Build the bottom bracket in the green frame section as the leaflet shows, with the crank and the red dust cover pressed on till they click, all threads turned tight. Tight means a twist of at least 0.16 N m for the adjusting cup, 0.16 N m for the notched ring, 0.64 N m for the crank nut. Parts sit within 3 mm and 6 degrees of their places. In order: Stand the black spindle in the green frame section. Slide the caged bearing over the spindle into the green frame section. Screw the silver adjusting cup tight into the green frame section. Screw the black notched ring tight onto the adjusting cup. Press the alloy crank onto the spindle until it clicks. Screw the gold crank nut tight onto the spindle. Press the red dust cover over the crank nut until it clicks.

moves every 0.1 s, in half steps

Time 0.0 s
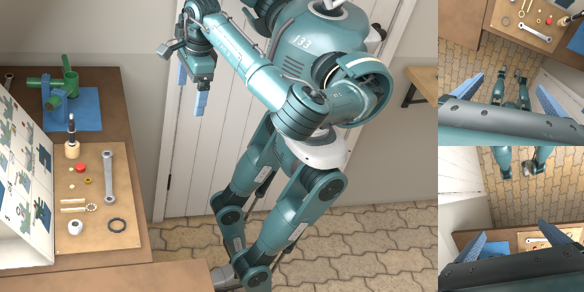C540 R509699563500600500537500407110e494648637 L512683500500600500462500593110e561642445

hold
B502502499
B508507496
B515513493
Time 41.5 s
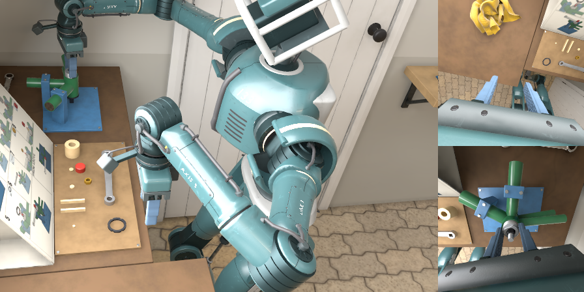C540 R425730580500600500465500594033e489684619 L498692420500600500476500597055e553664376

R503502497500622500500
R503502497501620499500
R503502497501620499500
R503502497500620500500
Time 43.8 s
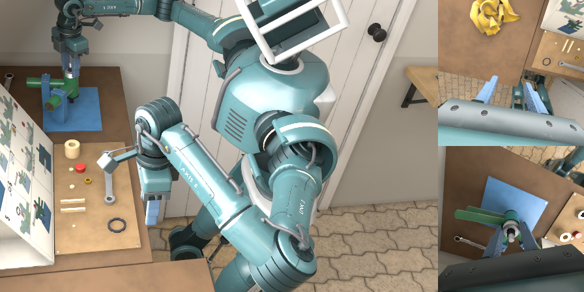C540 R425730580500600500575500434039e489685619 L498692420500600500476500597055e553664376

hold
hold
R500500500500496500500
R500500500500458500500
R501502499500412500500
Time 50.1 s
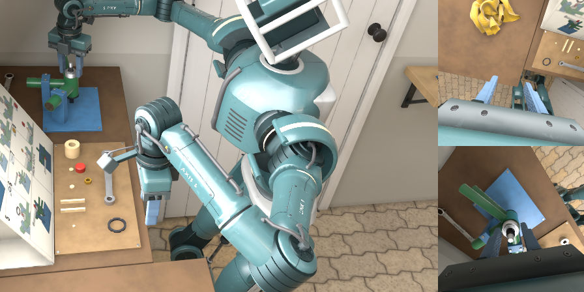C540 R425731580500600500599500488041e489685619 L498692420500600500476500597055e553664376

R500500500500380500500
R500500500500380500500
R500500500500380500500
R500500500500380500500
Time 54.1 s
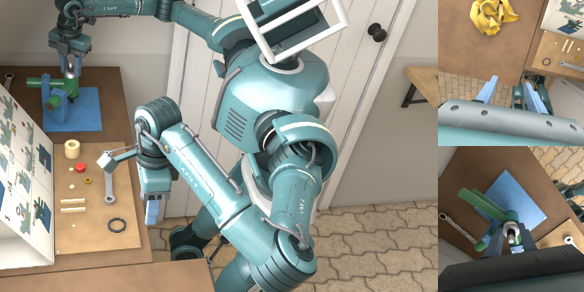C540 R425731580500600500592500460033e489685619 L498692420500600500476500597055e553664376

R501500496500590500500
R501500496500544500500
hold
hold
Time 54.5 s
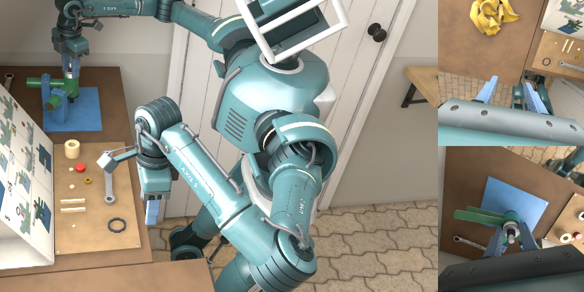C540 R425731580500600500576500434033e489685619 L498692420500600500476500597055e553664376

R500500500500500500500
hold
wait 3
R500500500500500500510
R500500500500500500508
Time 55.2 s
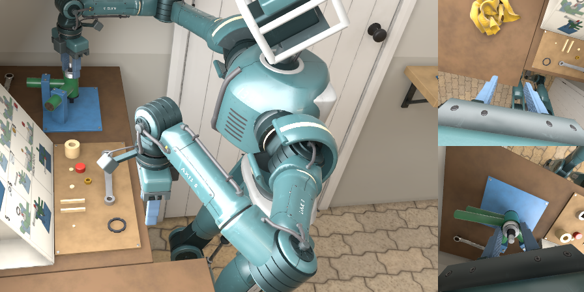C540 R425731580500600500576500434043e489685619 L498692420500600500476500597055e553664376

hold
hold
R501500499500478500500
R500500497499432499500
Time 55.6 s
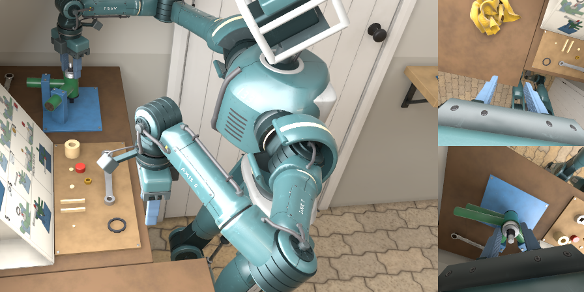C540 R425731580500600500583500444041e489685619 L498692420500600500476500597055e553664376

R500500497499396499500
R500500500500382500500
R500500500500378500500
R500500500500380500500
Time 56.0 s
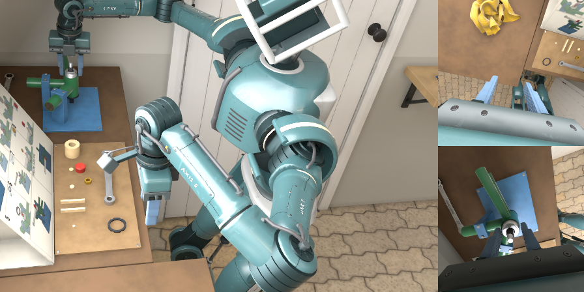C540 R425731580500600500596500526041e489685619 L498692420500600500476500597055e553664376

R500500500500380500500
R500500500500380500500
R500500500499380499500
R500500500499380499500
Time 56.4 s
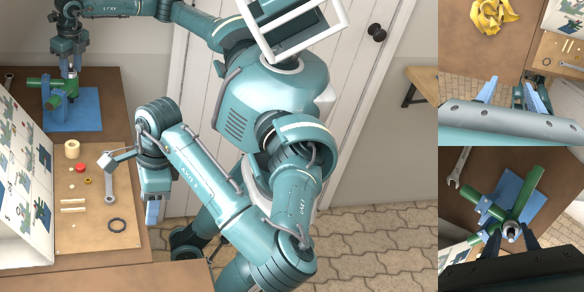C540 R425731580501600500542500591041e489685619 L498692420500600500476500597055e553664376

R500500500499380501500e504494504
R500500500499380501500
R500500500500380500500
R500502500500380500500
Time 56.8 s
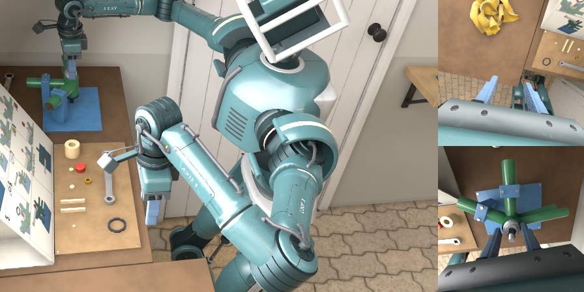C540 R425731580500600500456500590041e489685619 L498692420500600500476500597055e553664376

R500500500500380500500
R501500501499380499500
R500500500500380500500
R500500500500380500500
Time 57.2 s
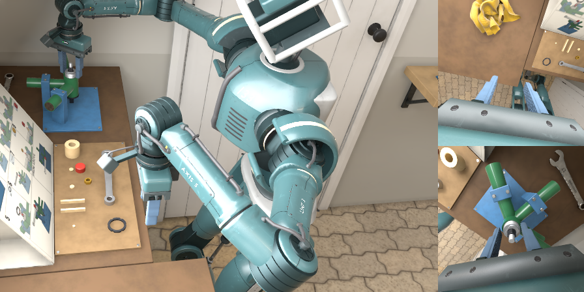C540 R425731580500600500403500524041e489685619 L498692420500600500476500597055e553664376

R500500500500380500500e497490500
R500500500500380500500
R500498500500402500460
R500500500500448500500
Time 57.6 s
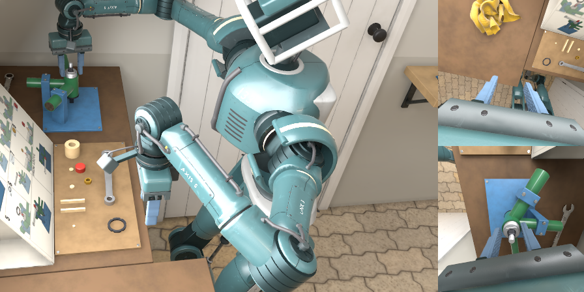C540 R425731580500600500413500450041e489683619 L498692420500600500476500597055e553664376

R500502500500484500500
hold
R500500500
hold
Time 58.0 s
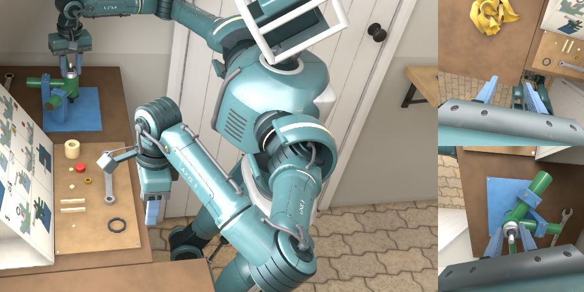C540 R425731580499600500415500448033e489683619 L498692420500600500476500597055e553664376

hold
hold
R500500500500522500500
R500500500500568500500
R500500500500606500500
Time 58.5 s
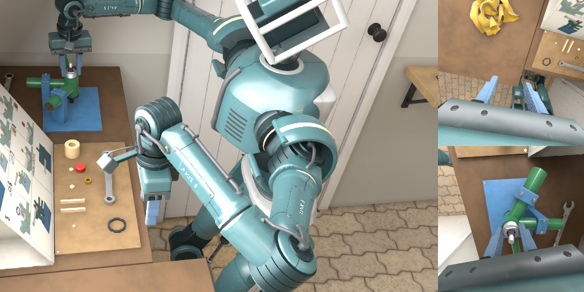C540 R425731580499600500405499468033e489684619 L498692420500600500476500597055e553664376

R501500501500618500500
R501500501500620500500
R501500501500620500500
R503500500500620500500
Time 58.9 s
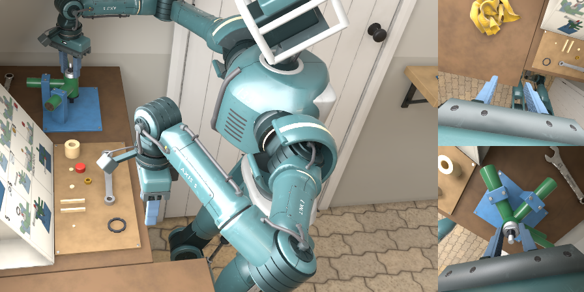C540 R425731580500600500414500552033e489684619 L498692420500600500476500597055e553664376

R504500501500620500500
R504500501500620500500
R506500500501620499500e501496501
R506500500501620499500
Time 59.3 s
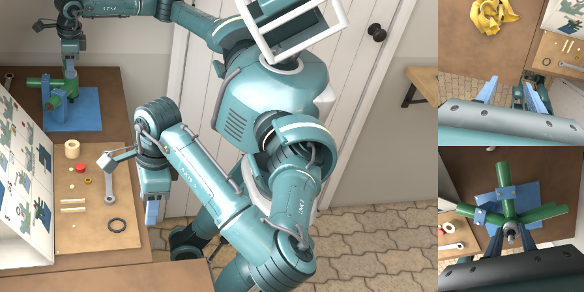C540 R425731580499600500485500599033e489685619 L498692420500600500476500597055e553664376

R504500498501620499500
R506500497501620499500
R506500497500620500500
R506500497500620500500
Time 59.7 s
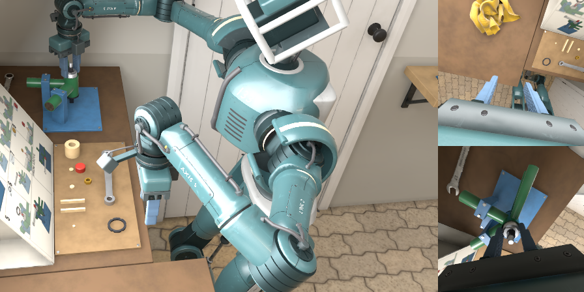C540 R425731580499600500567500574033e489685619 L498692420500600500476500597055e553664376

R504500496499618499500
R504500496499618499500
R504500496499620499500
R503500494499620499500e500498500
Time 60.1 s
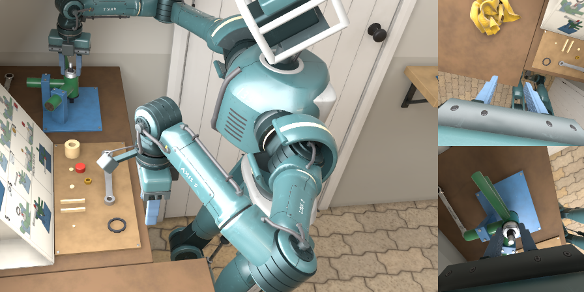C540 R425731580500600500600500496033e489686619 L498692420500600500476500597055e553664376

R503500494500620500500
R501500496500598500500
R501500496500552500500
hold
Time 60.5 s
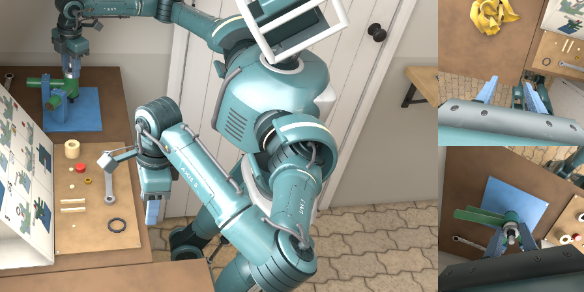C540 R425731580500600500576500435033e489686619 L498692420500600500476500597055e553664376

hold
R501500496500498500510
R501500496500498500508
hold
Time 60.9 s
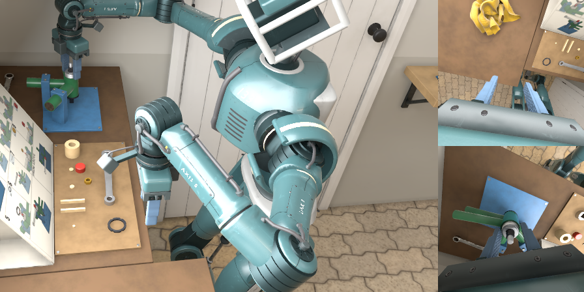C540 R426731580500600500576500434041e489686619 L498692420500600500476500597055e553664376

hold
R500500500500494500500
R499498499500456500500
R499498499499410499500
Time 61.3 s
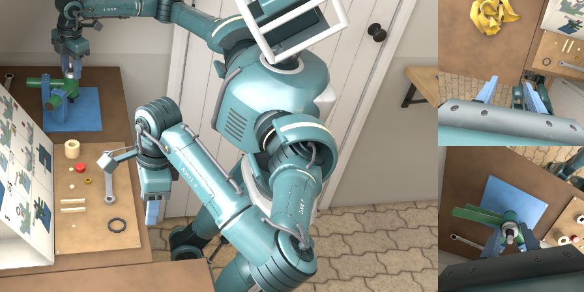C540 R425731580500600500583500445041e489686619 L498692420500600500476500597055e553664376

R500500500499386499500
R500500500499380501500
R500500500499380501500
R500498500500380500500
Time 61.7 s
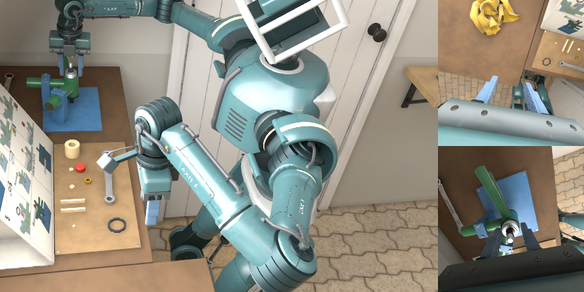C540 R425731580500600500596500527041e489686619 L498692420500600500476500597055e553664376

R500500500500380500500e496492499
R500500500500380500500
R500500500500382500500
R500500500500380500500
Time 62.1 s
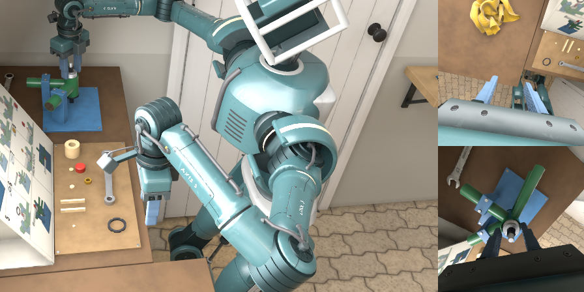C540 R425731580500600500541500591041e489685619 L498692420500600500476500597055e553664376

R500500500500380500500
R500500500499380499500
R500500500499380499500
R500500500500380500500
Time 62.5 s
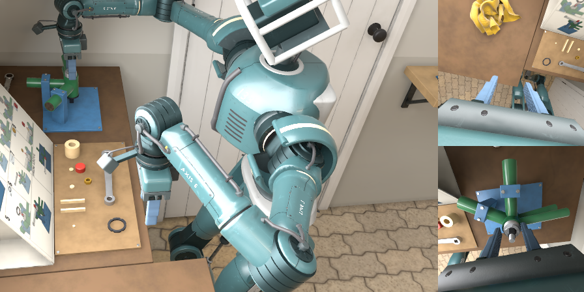C540 R425731580500600500456500590041e489685619 L498692420500600500476500597055e553664376

R500500500500380500500e501492501
R500500500500380500500
R500500500500380500500
R500502500499380499500
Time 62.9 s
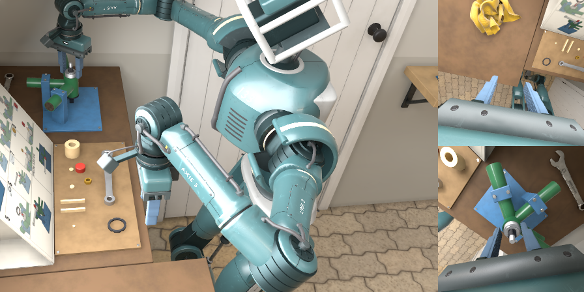C540 R425731580500600501403500523041e489684619 L498692420500600500476500597055e553664376

R500500500499380499500
R500500500500384500460
R500500500500424500500
R500500500500470500500
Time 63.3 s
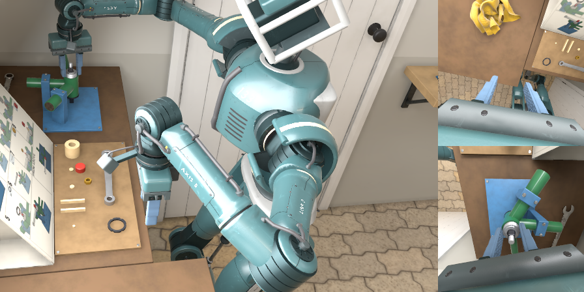C540 R425731580500600500413500450034e489684619 L498692420500600500476500597055e553664376

hold
R500500500500506500500
R500500500500544500500
R500500500500590500500
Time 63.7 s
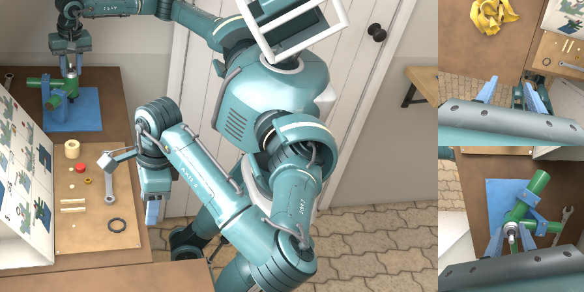C540 R425731580500600500409500459033e489684619 L498692420500600500476500597055e553664376

R500500500500614500500
R501500501500618500500e503498503
R503500500500622500500
R503500500500622500500
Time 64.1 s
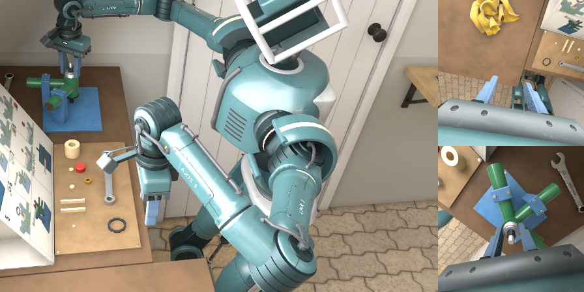C540 R425731580500600500409500542033e489684619 L498693420500600500476500597055e553664376

R504500501500620500500
R506500500500620500500
R506500500501620499500
R507500498501620499500
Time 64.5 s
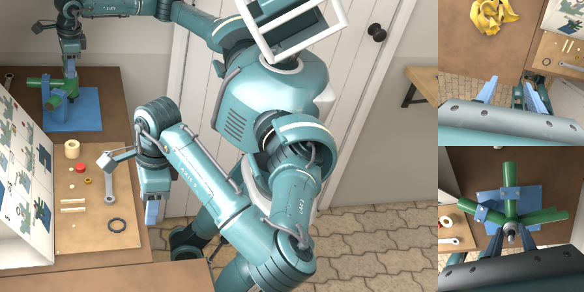C540 R424731580499600500475500597033e489685619 L498692420500600500476500597055e553664376

R507500498501620499500e501498501
R508500497501620499500
R507500496500618497500
R508500494500618497500
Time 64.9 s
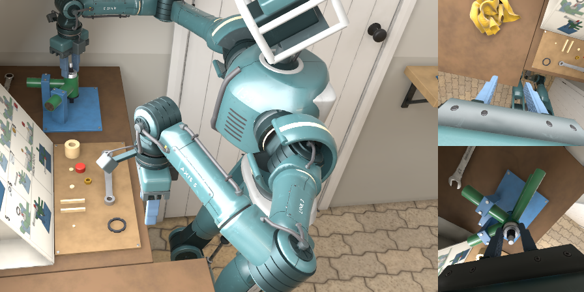C540 R425731580499600500558501581033e489685619 L498692420500600500476500597055e553664376

R507500493500620497500
R507500493500620497500
R505500491499618499500
R505500491499618499500e500498500
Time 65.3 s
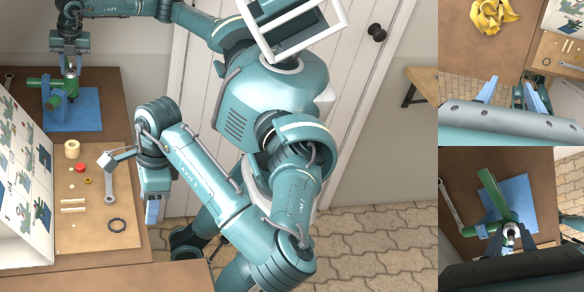C540 R425731581499600501600501507033e489686619 L498692420500600500476500597055e553664376

R503500491499620499500e499498499
R503500491499614499500e499500499
R501500493499576499500
R500500492
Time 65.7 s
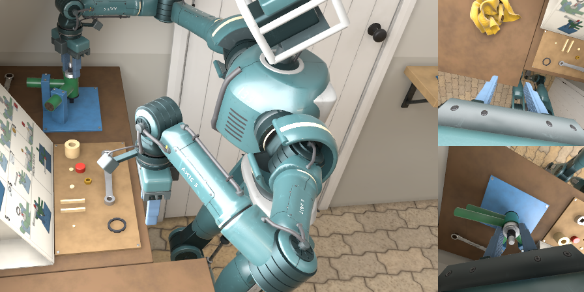C540 R425731581500600501577500437033e489686619 L498692420500600500476500597055e553664376

hold
R500500492497500500500
hold
hold
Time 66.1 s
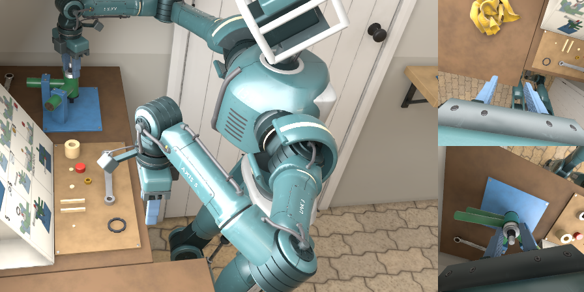C540 R425731581500600501575500434033e489686619 L498692420500600500476500597055e553664376

R500500500500500500500
hold
hold
hold
R499500499500500500510
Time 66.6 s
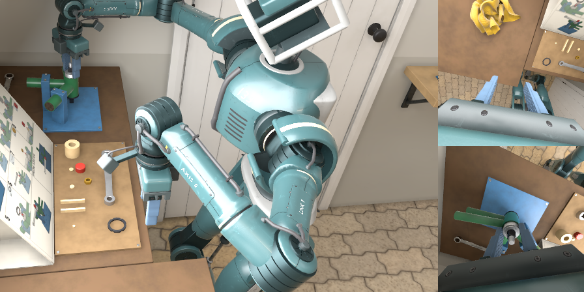C540 R425731581500600501575500434033e489686619 L498692420500600500476500597055e553664376

R499500499500500500508
hold
hold
R500500500500498500500
R500500497497464500500
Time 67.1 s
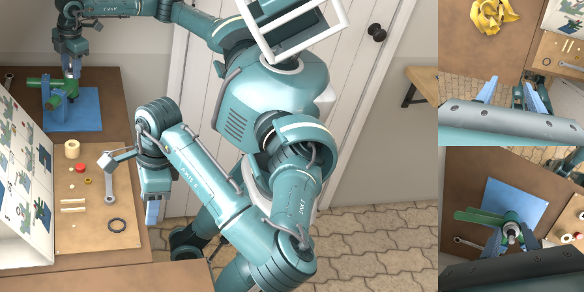C540 R425731580500600501575500434041e489686619 L498692420500600500476500597055e553664376

R500500494497418500500
R501500496500390500500
R500500497500382500500
R500500500500382500500
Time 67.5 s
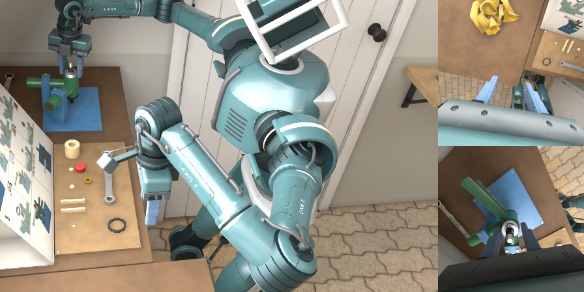C540 R425731579500600500600500499041e489686619 L498692420500600500476500597055e553664376

R500500500500382500500
R500500500500380500500
R500500500500380500500
R500500500500380500500
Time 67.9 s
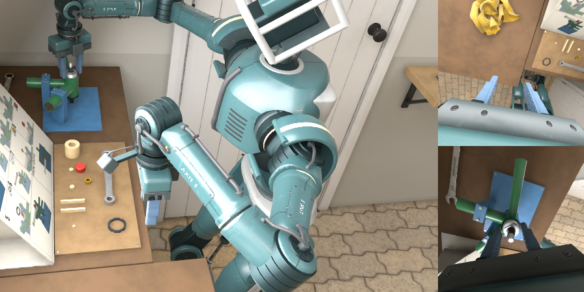C540 R425731580500600500565500576041e489686619 L498692420500600500476500597055e553664376

R500500500500380500500
R500500500499380499500e503494503
R500500500499380499500
R500500500500380500500
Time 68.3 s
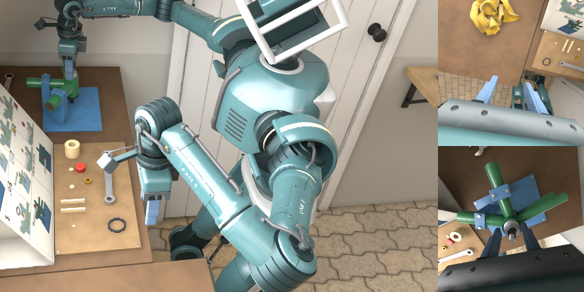C540 R425731580500600500483500598041e489685619 L498692420500600500476500597055e553664376

R500500500500380500500
R500500500500380500500
R500500500499380499500
R500500500499380499500
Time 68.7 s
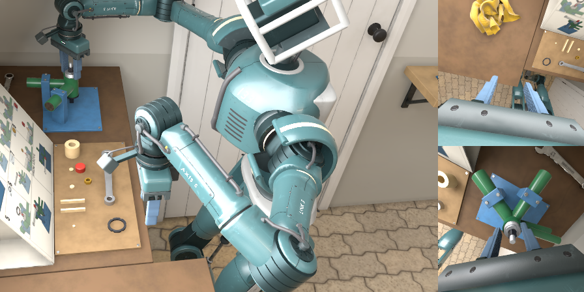C540 R425731579500600500413500549041e489685619 L498692420500600500476500597055e553664376

R500500500500380500500
R500500500499380501500e504494504
R501500501500380500460
R499500501500410500500
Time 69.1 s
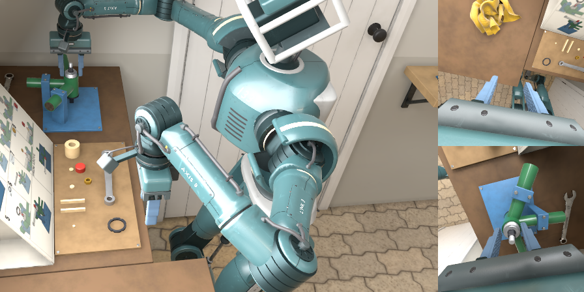C540 R425731580499600500407500464039e489684619 L498692420500600500476500597055e553664376

R500502500499458499500
hold
hold
R500502500500530500500
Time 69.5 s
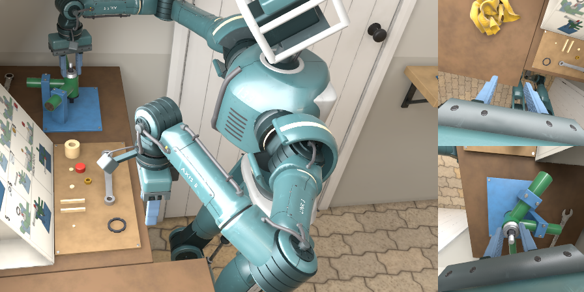C540 R425731580500600500415500448033e489684619 L498692420500600500476500597055e553664376

R500502500500578500500
R500502500501610499500
R500502500501618499500
R503502500500620500500
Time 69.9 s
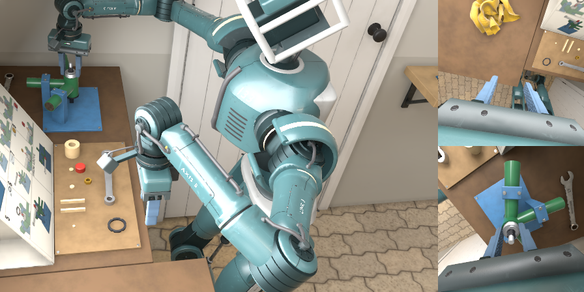C540 R425731580500600500401500514033e489685619 L498692420500600500476500597055e553664376

R503502500500622500500e503498503
R503502500501620499500
R506502500501620499500
R506502500501620499500
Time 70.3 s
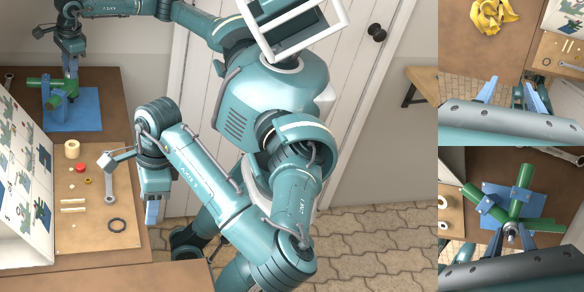C540 R425731580499600500448500585033e489685619 L498692420500600500476500597055e553664376

R507502498501620499500
R506502497501620499500
R507502496501620499500
R507502496501618499500e501498501
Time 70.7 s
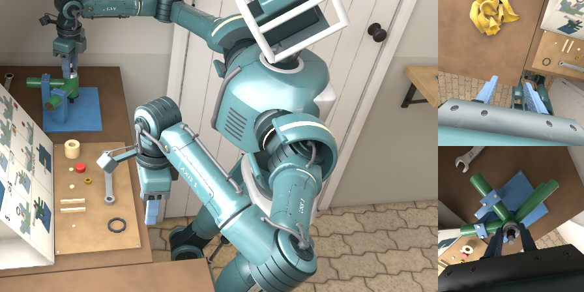C540 R425731580499600500533500594033e489686619 L498692420500600500476500597055e553664376

R507502496500618497500e501498501
R505502494500620497500
R505502494499620499500
R504502493499620499500
